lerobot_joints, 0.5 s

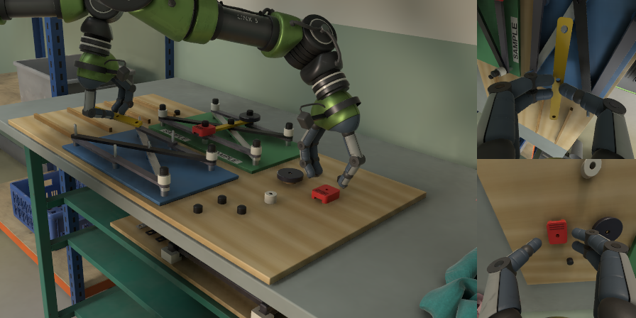R joints 18 25 53 -41 -69 -96, 575 -456 60, 1 0 -100, 0 100 0, 47, tips 0 -32 145, 12 32 146, -12 32 147. L joints -36 2 91 14 -106 46, 413 -7 88, 35 5 -94, -93 -12 -35, 6, tips 0 12 129, 12 -12 131, -12 -12 131. Torso joints 817. Base. Camera -155 -964 429, 65 66 -37, 72 -69 4
{"right_j1.pos": 18.4, "right_j2.pos": 24.8, "right_j3.pos": 52.9, "right_j4.pos": -40.8, "right_j5.pos": -68.6, "right_j6.pos": -95.6, "right_grip.pos": 37, "right_thumb_x.pos": 0.0, "right_thumb_y.pos": -32.1, "right_thumb_z.pos": 145.1, "right_index_x.pos": 11.5, "right_index_y.pos": 31.6, "right_index_z.pos": 146.2, "right_middle_x.pos": -11.5, "right_middle_y.pos": 31.8, "right_middle_z.pos": 146.8, "left_j1.pos": -35.6, "left_j2.pos": 1.5, "left_j3.pos": 91.0, "left_j4.pos": 13.7, "left_j5.pos": -106.3, "left_j6.pos": 45.5, "left_grip.pos": 5, "left_thumb_x.pos": 0.0, "left_thumb_y.pos": 11.9, "left_thumb_z.pos": 129.0, "left_index_x.pos": 11.5, "left_index_y.pos": -11.5, "left_index_z.pos": 131.2, "left_middle_x.pos": -11.5, "left_middle_y.pos": -11.6, "left_middle_z.pos": 131.2, "t1.pos": 816.9, "forward.pos": 0.0, "left.pos": 0.0, "turn_left.pos": 0.0}

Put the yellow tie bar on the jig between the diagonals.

{"right_j1.pos": 18.4, "right_j2.pos": 24.7, "right_j3.pos": 53.1, "right_j4.pos": -40.8, "right_j5.pos": -68.6, "right_j6.pos": -95.7, "right_grip.pos": 38, "right_thumb_x.pos": 0.0, "right_thumb_y.pos": -32.1, "right_thumb_z.pos": 144.9, "right_index_x.pos": 11.5, "right_index_y.pos": 31.8, "right_index_z.pos": 146.1, "right_middle_x.pos": -11.5, "right_middle_y.pos": 31.8, "right_middle_z.pos": 146.9, "left_j1.pos": -34.5, "left_j2.pos": 8.3, "left_j3.pos": 82.6, "left_j4.pos": 30.8, "left_j5.pos": -98.1, "left_j6.pos": 78.2, "left_grip.pos": 0, "left_thumb_x.pos": 0.0, "left_thumb_y.pos": -3.1, "left_thumb_z.pos": 118.9, "left_index_x.pos": 11.5, "left_index_y.pos": 1.4, "left_index_z.pos": 123.2, "left_middle_x.pos": -11.5, "left_middle_y.pos": 1.3, "left_middle_z.pos": 124.0, "t1.pos": 817.0, "forward.pos": 0.0, "left.pos": -0.1, "turn_left.pos": 0.0}
